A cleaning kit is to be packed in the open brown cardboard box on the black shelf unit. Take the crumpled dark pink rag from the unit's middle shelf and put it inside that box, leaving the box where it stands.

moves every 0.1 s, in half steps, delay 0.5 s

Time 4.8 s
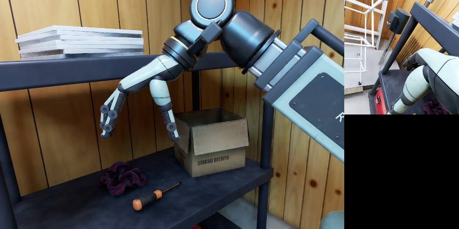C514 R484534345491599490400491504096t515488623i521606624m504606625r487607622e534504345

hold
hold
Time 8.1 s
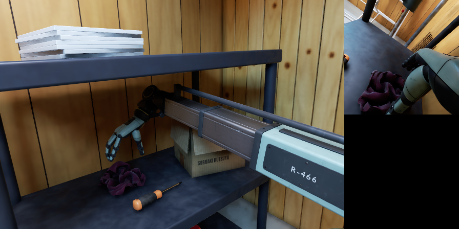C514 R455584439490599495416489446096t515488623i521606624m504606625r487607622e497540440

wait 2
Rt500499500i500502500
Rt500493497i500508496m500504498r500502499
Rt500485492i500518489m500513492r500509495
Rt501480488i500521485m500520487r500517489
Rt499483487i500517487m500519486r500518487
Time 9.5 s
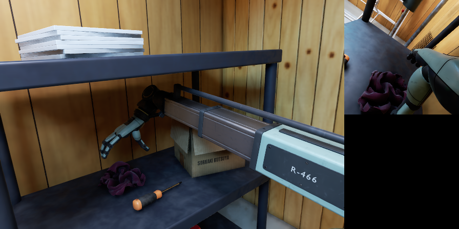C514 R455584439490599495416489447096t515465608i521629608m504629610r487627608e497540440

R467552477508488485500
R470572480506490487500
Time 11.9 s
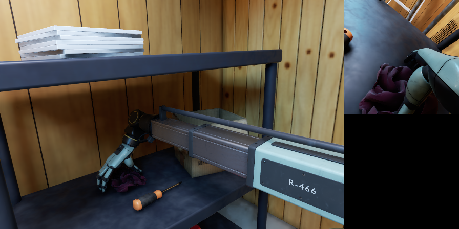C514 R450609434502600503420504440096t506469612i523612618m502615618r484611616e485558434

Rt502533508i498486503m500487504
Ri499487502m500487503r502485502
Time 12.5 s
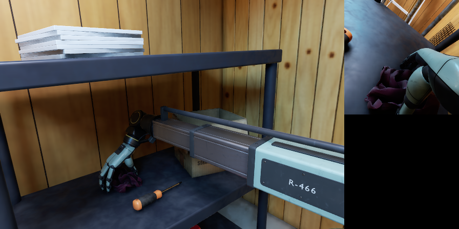C514 R449609435499600500420499440096t503489621i525596626m501608625r481599621e486559436

R500502500t509521504i497491501m502494501r504498500
R503484501501502496500t506536503i498482501m501490501r501496500
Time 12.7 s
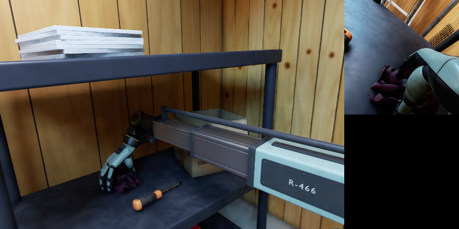C514 R449609434498600500420498439093t504493623i525595626m501607626r481599622e486559436

R508460504498508501500t505536502i499481501m501489501
R517434507494514506500t503523502i499485501m501496500r501497500
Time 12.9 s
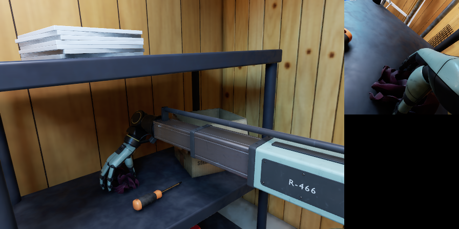C514 R449609435497600499420497440091t505494623i524594627m501606626r482598622e487559436

R527418512489520512500t502509501i499490501m500502500
R537414517487526517500t501501501i499494501m500504500
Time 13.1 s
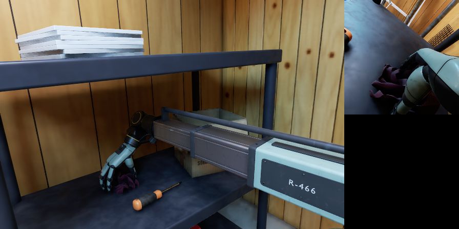C514 R449609435498600499420498439094t509492623i522596626m503606625r487598622e486559436

R545418521486530521500t500497500i500496501m500505500
R547424521485532526500t499495500i500498501m500504500
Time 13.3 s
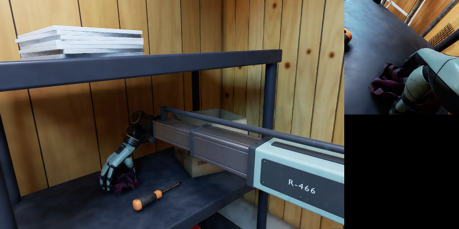C514 R449607435499600499420499440083t513500626i521597625m503599626r487599622e487556436

R547428521486534528500t499497499i500498500m500503499r500499500
R549432520488534527500t499498499i500499500
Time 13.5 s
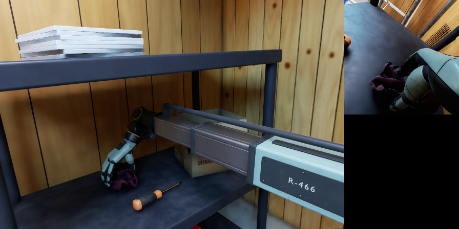C514 R451601436496600497417496444078t514504626i521596625m504598626r487598621e491552437

R549432520490534526500t500505501i500498500m500501500r500500501
R549432520490532528500t500504501r500499500
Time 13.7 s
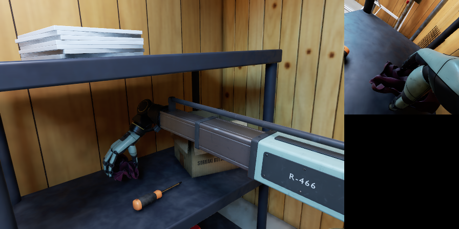C514 R454594437491599494413489451082t514501626i521596626m504601626r487597622e498547438

R549432520492532528500r500501500
R550432519493534530500t500499500
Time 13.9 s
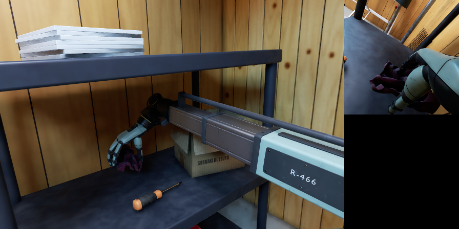C514 R458587439482598491410480461089t514496625i521597626m504603626r487597622e507545437

R551430521495534529500
R553432521497534528500
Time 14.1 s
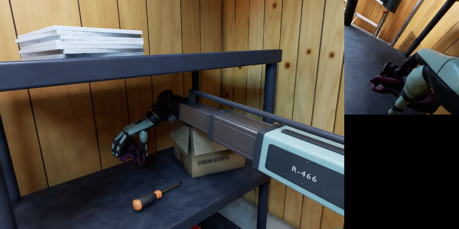C514 R462581441473596490409471471091t513495625i521597625m504604625r487597621e515543436

R554430522499534528500
R556430522499534528500t500504501
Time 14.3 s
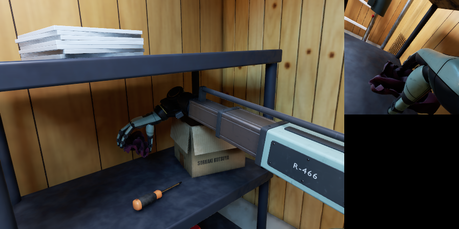C514 R466575442464593490409462481090t513496625i522597625m504605626r487598622e523541434

R559432525500536527500
R564436528502536527500
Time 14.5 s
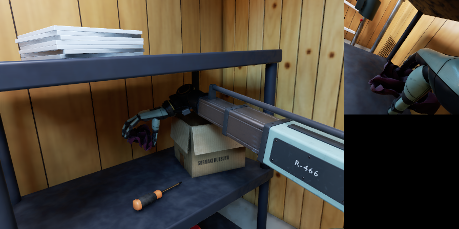C514 R470568444455589492412454492092t513494625i522597625m504605626r487599622e531539432

R571444531504536524500t499504501
R574454533502534520500r501500500
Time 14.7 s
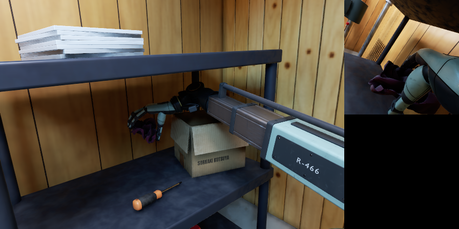C514 R474562446447584497416447501093t513493624i522598625m504605626r487599622e537538429

R572468533503532516500
R565480531501528510500t500507501i500495501m500499500
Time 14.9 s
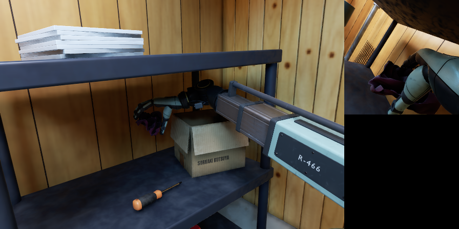C514 R479555449439580502421440510093t513493624i522598625m504605626r487599622e543537425

R545490521501520504500
R523494512t500506501
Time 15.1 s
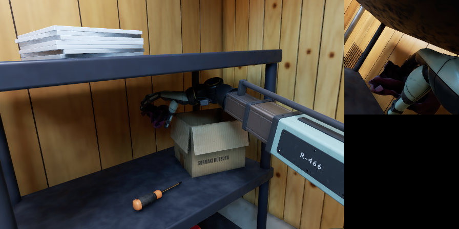C514 R485549451434574510428433518094t513493624i522599625m504605626r487600621e550536422

R505498503t500502501i500496501r500499500
Ri500497501m500501500
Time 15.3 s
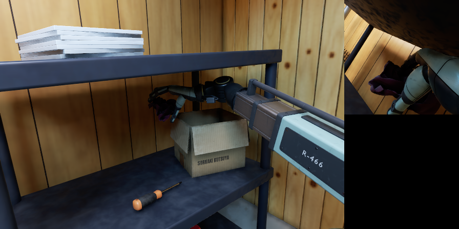C514 R492546455431570517434429525095t513492624i522599625m504605626r488600621e555535419

Rt501502501
Rt501503501
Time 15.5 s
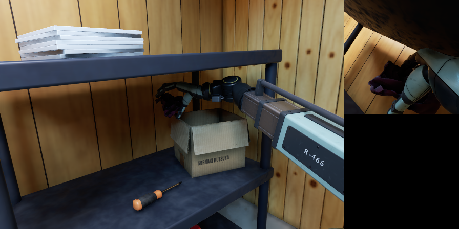C514 R497544458430568523439427530093t513494625i522599625m504604626r488600621e559536418

Rt501507502i499494501m500499500
R507498502500502500500t500513502i499492501m500498500
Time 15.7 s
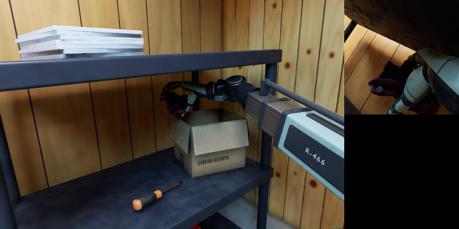C514 R499544458431568525439427531091t513495624i522599625m504604626r488600621e559535417

R524498509500508500500t500515502
R548500518499516498500t499510502
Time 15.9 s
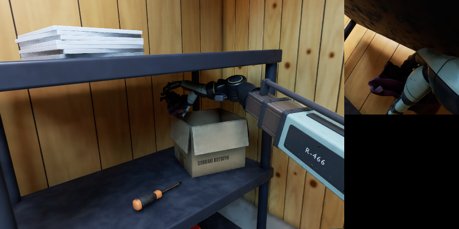C514 R499543459431568525439427531095t513492624i522600625m504604626r488601621e559535417

R568512528496524493500t499504501
R577524536492528488500t499500500i500494501m500501500
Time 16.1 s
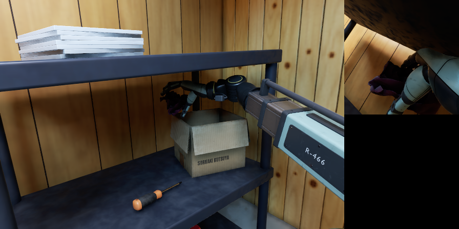C514 R499544459431568525439427531096t513491624i522600625m504605626r488601621e559535417

R578540538488532483500i500495501
R571550536484532478500t501501500i500497501
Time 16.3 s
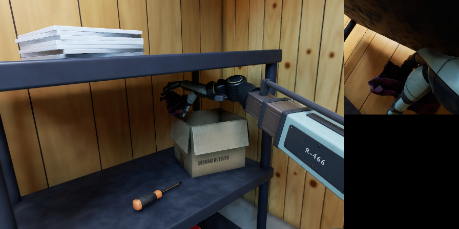C514 R500543459431568526440427532092t513495625i522600625m504603626r488601621e560535417

R559556531481532475500m500501500
R549558526479530473500t501501501
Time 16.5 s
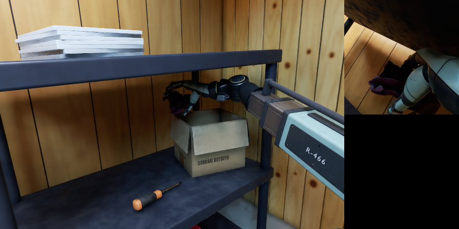C514 R505544461433568529441427535089t513497625i522599625m504603626r488601621e564535416

R537556522476528472500
R529556518474526473500t501502501r500499500
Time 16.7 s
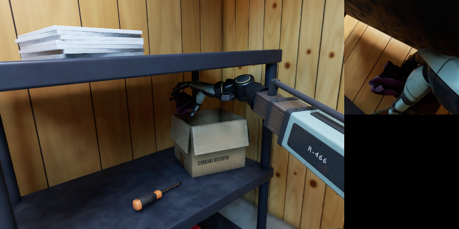C514 R512546464438572533442431542091t512495625i522599625m504603626r488600621e567535415

R522554516474524473500t501503501i500497501
R519554513472524473500t501505501
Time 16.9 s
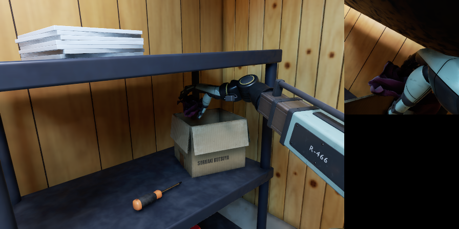C514 R518551467447577535442437551092t513494624i522599625m504604626r488600621e569536415

R514552512470524474500t500509502i499495501m500499500
R510552511469522475500t499514502i499492501m500498500
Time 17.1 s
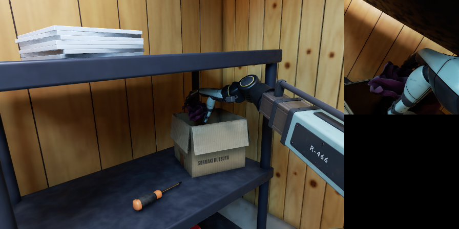C514 R523557470456583533442445561094t513492624i522599625m504604626r488600621e569536415

R506552513469522476500t498510502
R506554513469522476500t498506501i500494501m500499500
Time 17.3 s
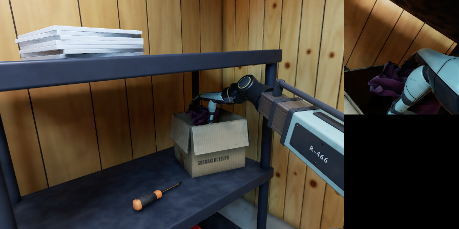C514 R526562471465589529443455569096t514491624i522600625m504604626r488600621e567536416

R504558511468522479500t499502501m500501500
R502562512468522479500t500502500i500495501
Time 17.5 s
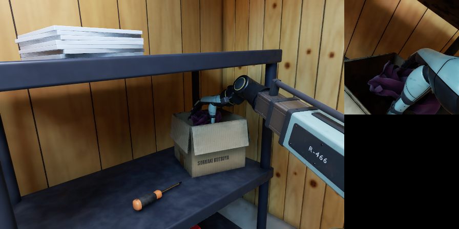C514 R528567472474594524446466577096t514492624i522600625m504604626r488600621e564535418

R500568513468522479500t501502501i500496501m500502500
R500572513468520481500t501503501i500497501
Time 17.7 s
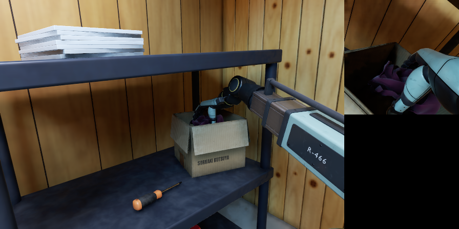C514 R529572473483597516449477583091t514496625i521600625m504603626r488600621e561535421

R501576510471518482500t501502501
R502576508476516485500i500496501
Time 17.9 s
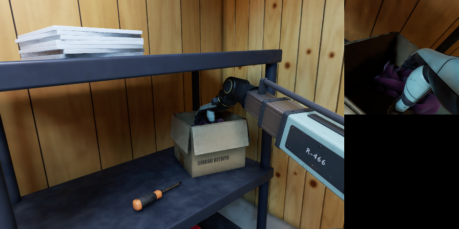C514 R530576473488599510453486587091t513496625i521600625m504603626r488600621e559535423

R503566503484512489500t500509502i500494501m500499500
R503552501491506492500t500513502i500492501m500498500
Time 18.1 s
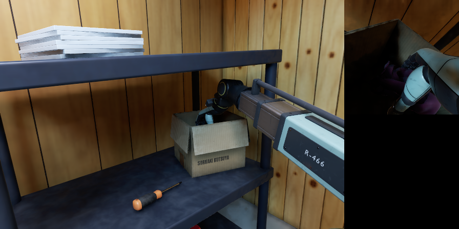C514 R531583474496600498460500591093t512494624i521599625m504603626r488600621e554538430

R502530499t499512502
R500512500499500498500t499507501m500499500r500498501
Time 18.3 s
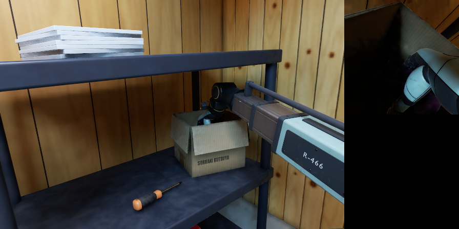C514 R531590475501599488466512593096t513492624i522600625m504604626r488600621e550541434

Rt499502501m500501500
Rt499500500i500495501
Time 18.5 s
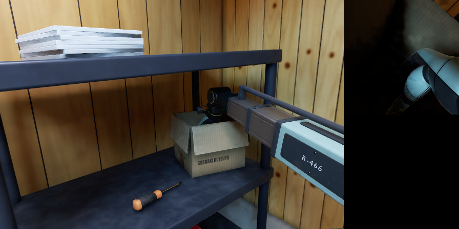C514 R532597475505598481471520594096t513492624i522601625m504604626r488600621e548545437

Rt500501500i500496501r500499500
Rt499492498i500506499m500513498r500510499
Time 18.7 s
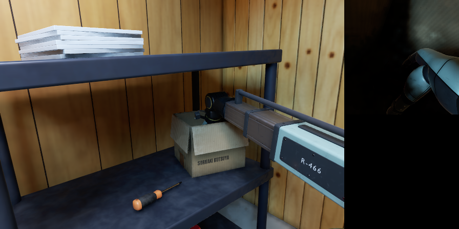C514 R532601475507597478473523594090t513496625i522600625m504603626r488600621e548548438

Rt498482493i502517494m500518495r498518495
Rt497479491i503517494m500517495r498518494
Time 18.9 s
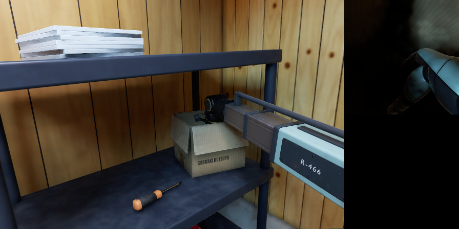C514 R532602475507597478473523594089t513497625i522599625m504603626r488600621e548548438

Rt499487494i502517493m500512497r498515493
Rt501499499i500512494m500507498r499509496
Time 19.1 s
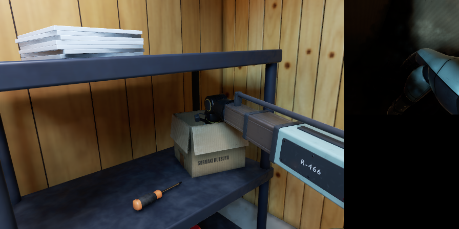C514 R532602475507597478473523594093t512494624i522599625m504604626r488600622e548548438

Rt502505503m500505499r500506498
hold
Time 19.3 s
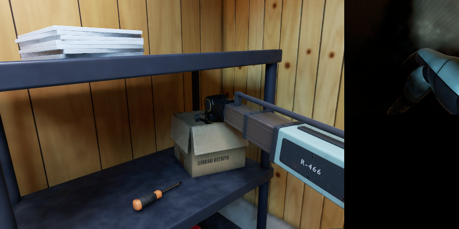C514 R532602475507597478473523594096t512491623i522602624m504610625r488605621e548548438

Rt500503502i500505497
Ri500507495
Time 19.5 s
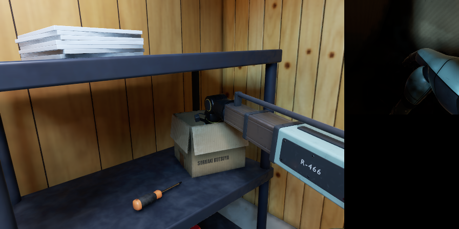C514 R532602475507597478473523594096t510476618i524615619m504621621r486617617e548548438

hold
Ri500502498
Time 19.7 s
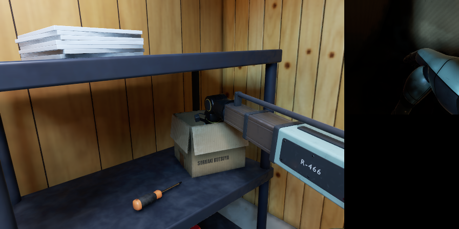C514 R532602475507597478473523594096t511476617i524623616m504626621r486624614e548548438

Ri500499501
Ri500498501
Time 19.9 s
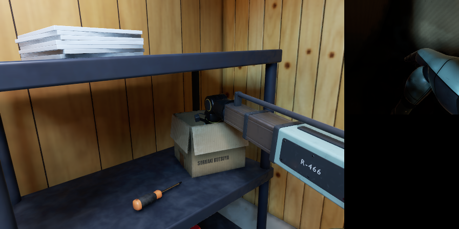C514 R532602475507597478473523594096t512479619i523622616m504628620r486625614e548548438

Ri500502499
R497496499498502501500i500500499
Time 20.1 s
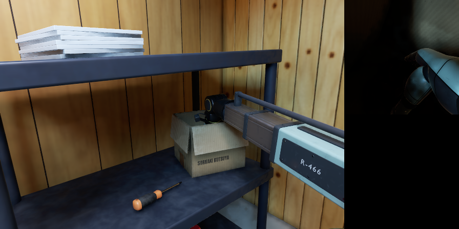C514 R532602475507597478473523594096t511480620i523626614m504628620r486625614e548548438

R497486497496508501500i500499500
R495478497494514502500
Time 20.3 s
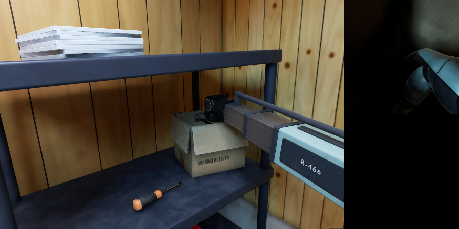C514 R532602475507597478473523594096t511480620i523625614m504628620r486625614e548548438

R494478496492522502500
R494484494493528504500i500499501
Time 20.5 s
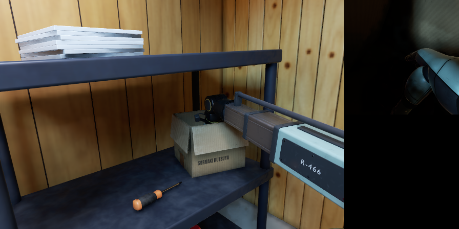C514 R532602475507597478473523594096t511480620i523624615m504628620r486625614e548548438

R493484492496534508500
R495476491503536510500
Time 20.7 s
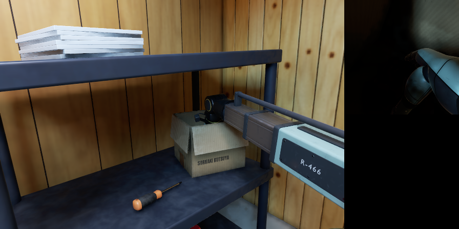C514 R532602475507597477474524594096t511480620i523625614m504628620r486625614e547548438

R500458494514534510500i500501500
R505442496524528509500i500501500
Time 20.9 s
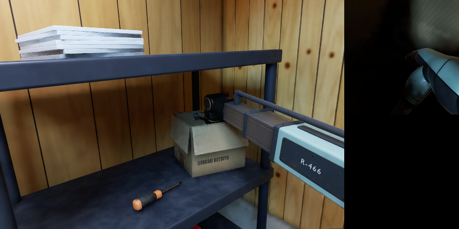C514 R532600475505597475478525594096t511480620i523624614m504628620r486625614e547546439

R510428497534520508500
R510422499540512506500
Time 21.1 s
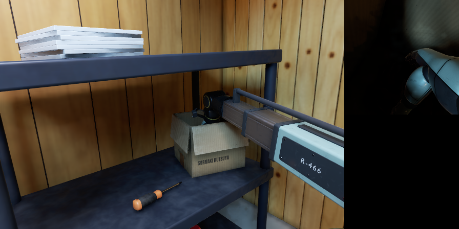C514 R531598474501596473486527595096t511480620i523624615m504628620r486625614e546545438

R511422501544504505500
R511426503544498505500
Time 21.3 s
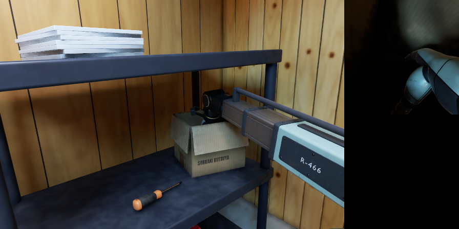C514 R530596474495597474496526597096t511480620i523623615m504628620r486625614e546543436

R513430502544492505500
R513434502544488505500
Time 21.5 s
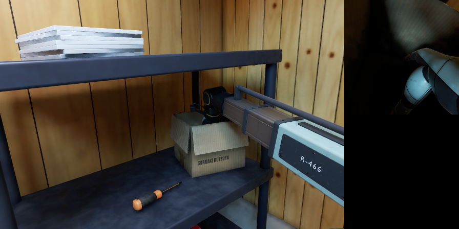C514 R531591474491598483504518598096t511480620i523625615m504628620r486625614e547540431

R513440500542484505500
R511444501540480506500
